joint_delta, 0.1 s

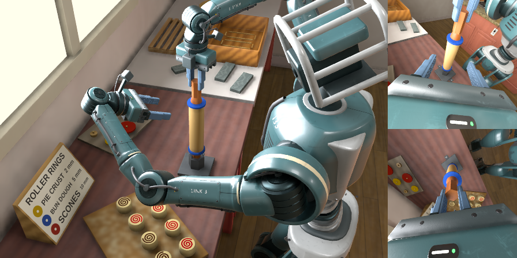R joints 146 21 -129 98 -39 77 153, 411 -96 1200, -1 0 -100, -98 18 1, 25. L joints 71 10 -42 56 116 -106 108, 485 -3 1147, -55 -72 -43, -79 61 1, 75. Torso joints 447. Base. Camera -38 861 1917, 33 -69 -65, -90 -43 0

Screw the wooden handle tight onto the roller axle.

R502498496501500498513489 L500500500499500500500500 B500500500
